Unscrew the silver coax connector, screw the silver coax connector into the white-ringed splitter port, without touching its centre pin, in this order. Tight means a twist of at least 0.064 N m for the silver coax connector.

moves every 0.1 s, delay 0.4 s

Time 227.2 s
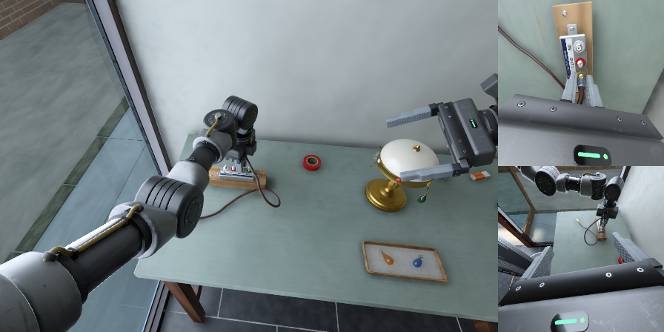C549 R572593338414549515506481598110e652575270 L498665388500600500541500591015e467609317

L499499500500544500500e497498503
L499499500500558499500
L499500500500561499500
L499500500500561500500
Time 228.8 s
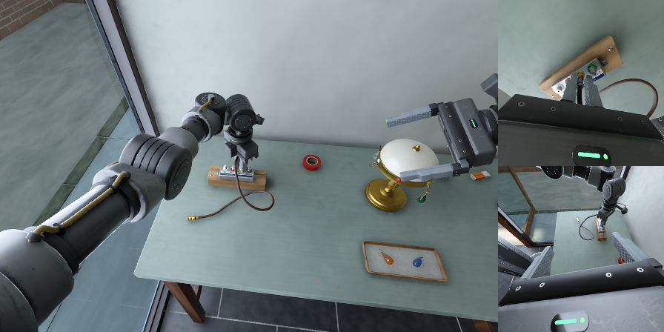C549 R572593338414549515506481598110e652575270 L498665388500600500559501419015e463593328

L500499499500443499496
L500499499500442500500
L500499500500441500500
L500499500500442500500
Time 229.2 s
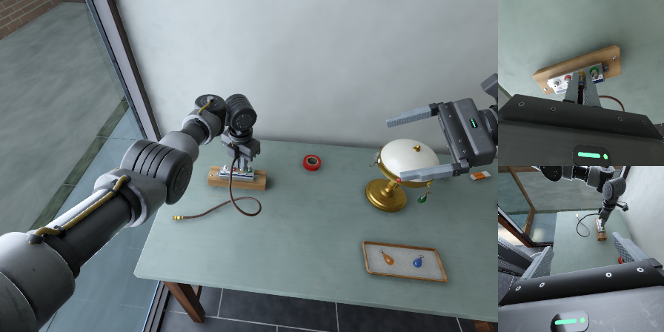C550 R572593338414549515506481598110e652575270 L497665388499600500584500446011e463596326

L500499500500442500500
L500499500500442500500
L500498500500442500500
L500498500500442500500
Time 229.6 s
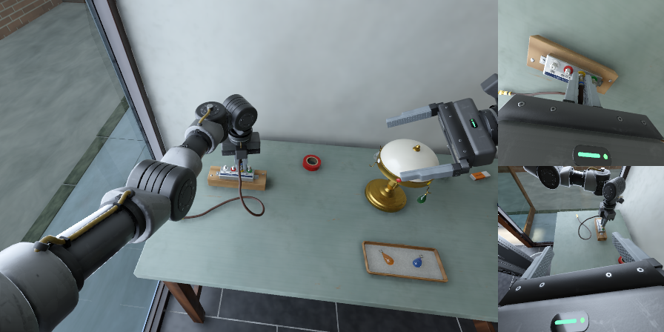C549 R572593338414549515506481598110e652575270 L497665388500600500598500518011e464603322

L500498499500442500500
L500498499500443500500
L500498499500446500500
L500498499500464500500
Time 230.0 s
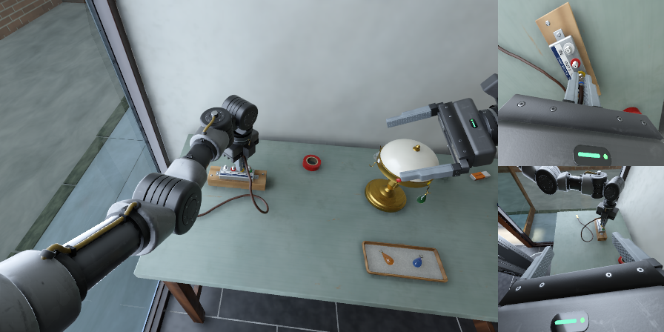C550 R572593338414549515506481598110e652575270 L497665388500600500559500581011e466608318

L500499499500484500500
hold
L499500499499500500500
hold
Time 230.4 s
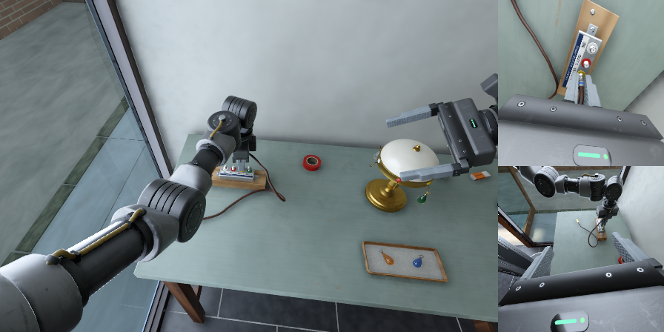C550 R572593338414549515506481598110e652575270 L498664388500600500490500600011e468611316

hold
hold
hold
hold
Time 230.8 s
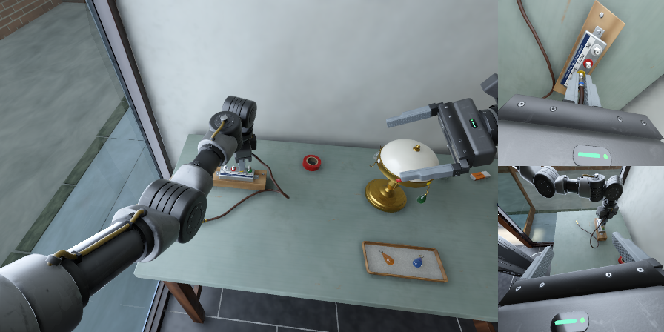C550 R572593338414549515506481598110e652575270 L498664388500600500483500599011e468611316

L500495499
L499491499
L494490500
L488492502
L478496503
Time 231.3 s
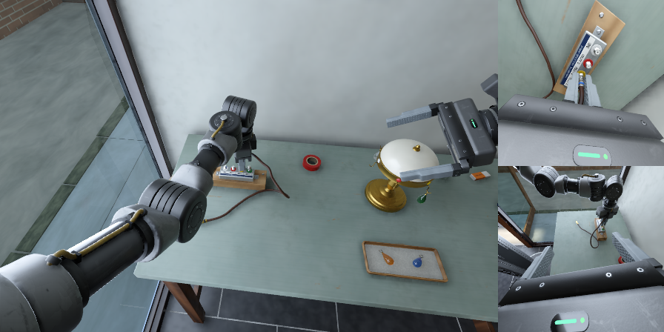C550 R572593338414549515506481598110e652575270 L498664388500600500483500599011e468610316

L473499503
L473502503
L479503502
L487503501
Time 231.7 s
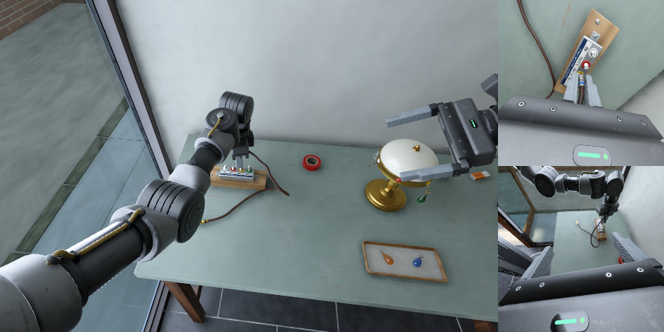C549 R572593338414549515506481598110e652575270 L495661389500600500484500599013e467611316

L493504500
hold
hold
hold
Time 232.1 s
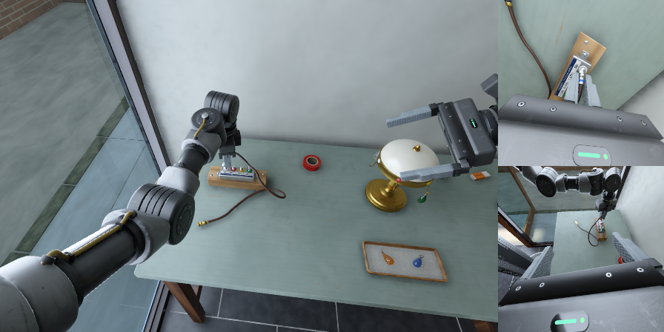C549 R572593338414549515506481598110e652575270 L486662390500600500484500599010e463613316

L500496500501500496500
L501493500502500491500
L502493500502500485500
L503494501503500481500
L504497501503500480500
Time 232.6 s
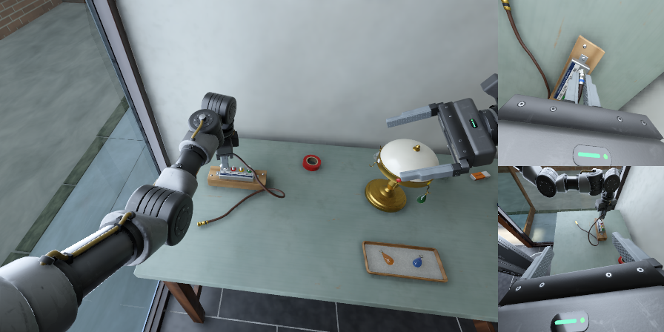C549 R572593338414549515506481598110e652575270 L485663390500600500484500599010e461614316

L504498501503500481500
L504500500503500485500
L502502500502500490500
L501502500501500495500
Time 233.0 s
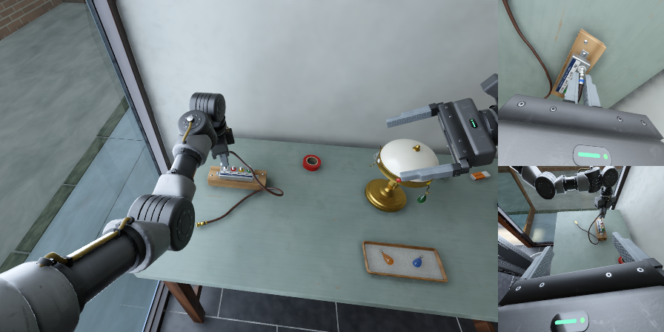C549 R572593338414549515506481598110e652575270 L485660390517599503484500599010e463617312

hold
hold
hold
L500501500
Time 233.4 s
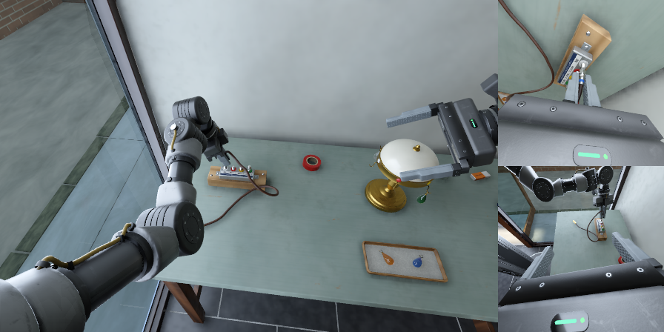C549 R572593338414549515506481598110e652575270 L487660390537593506484500599010e467619309

L500503500
L500505500
L500505500
L500505500
L500504500
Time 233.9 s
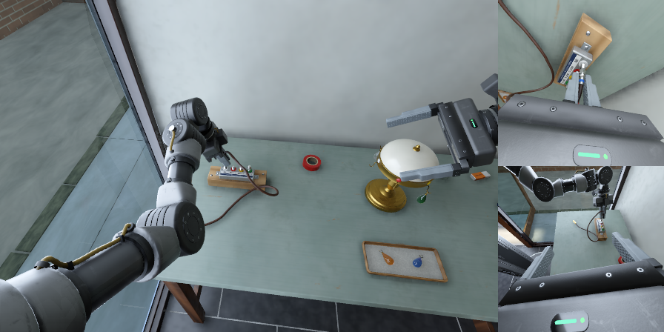C549 R572593338414549515506481598110e652575270 L487661390538592506484500599010e467619309

L500503500
hold
hold
hold
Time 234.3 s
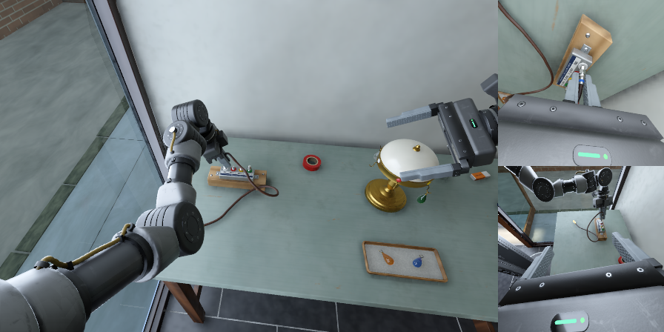C549 R572593338414549515506481598110e652575270 L487662390538592506484500599010e467619309

hold
L500502500500506500500
L500502499500513500500
L500502499500519500500
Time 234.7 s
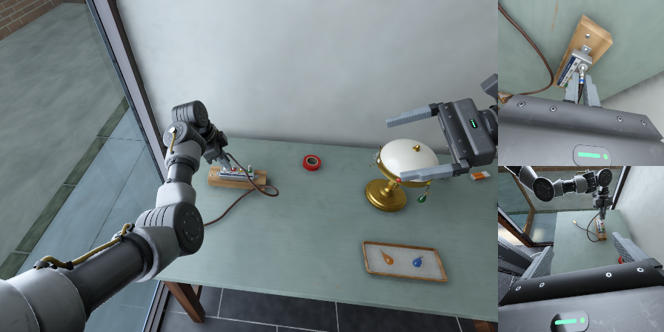C549 R572593338414549515506481598110e652575270 L487663390538592506484500599010e466619310

L500501498500521500500
L500501498500522500500
L500500498500521500500
L500499499500516500500
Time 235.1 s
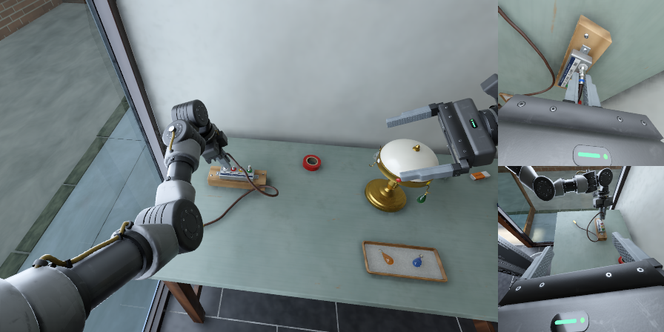C549 R572593338414549515506481598110e652575270 L487663390539592504491500600010e466618311

L500498499500511500500
L500498500500506500500
hold
hold
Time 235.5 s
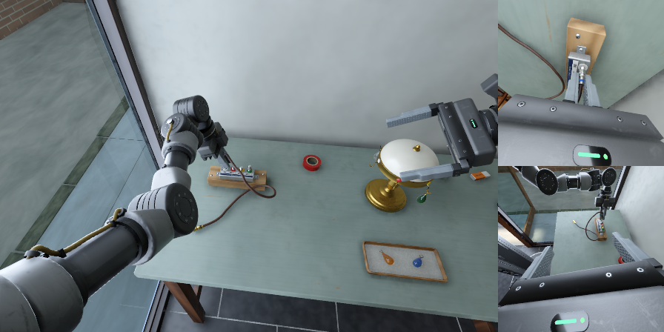C549 R572593338414549515506481598110e652575270 L487663390538592493518500598010e463613316

hold
hold
hold
hold
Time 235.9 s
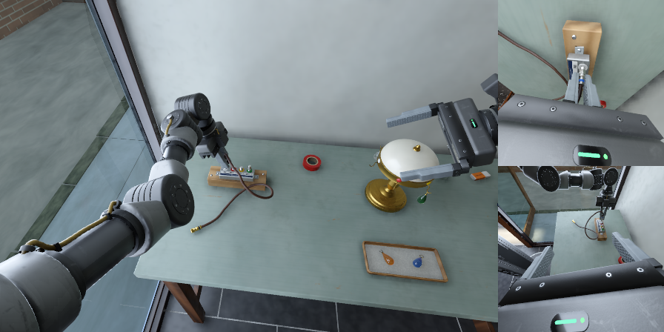C550 R572593338414549515506481598110e652575270 L487663389537592489529500596010e462610318

hold
hold
hold
hold
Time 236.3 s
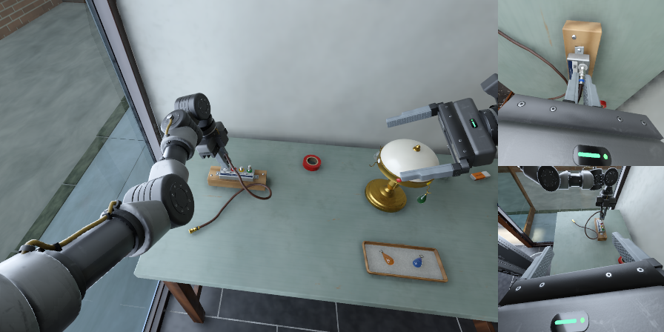C550 R572593338414549515506481598110e652575270 L487663389537592489529500596010e462610318

hold
hold
hold
hold
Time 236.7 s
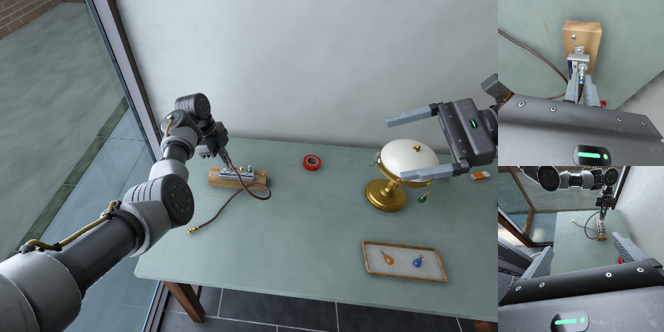C550 R572593338414549515506481598110e652575270 L487663389537592489529500596010e462610318

hold
hold
hold
hold
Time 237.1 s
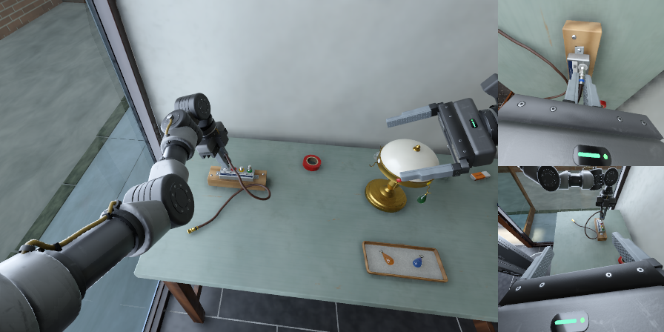C550 R572593338414549515506481598110e652575270 L487663389537592489529500596010e462610318

hold
hold
hold
hold
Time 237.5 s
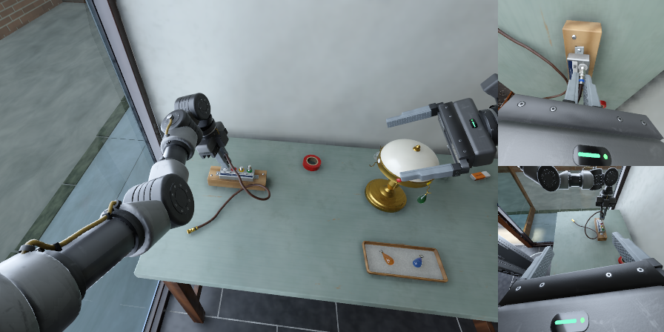C550 R572593338414549515506481598110e652575270 L487663389537592489529500596010e462610318

hold
hold
hold
hold
